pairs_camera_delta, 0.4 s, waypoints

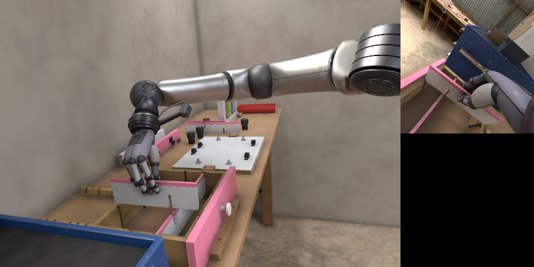R -91 105 549, 28 95 15, -33 24 -91, 1, tips 12 31 105, 20 45 106, 5 45 105, -9 35 49. Base. Camera 1135, -10 -96 -27

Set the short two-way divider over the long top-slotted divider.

position x=+1 y=+4 z=+0 rotation rx=+0.2 ry=+2.0 rz=-0.2 grip=-1 thumb thumb_x=+1 thumb_y=+7 thumb_z=-3 index index_x=-2 index_y=-3 index_z=-2 middle middle_x=+1 middle_y=-3 middle_z=-1 ring ring_x=+0 ring_y=+0 ring_z=+0 | base forward=+0 left=+0 turn_left=+0.0
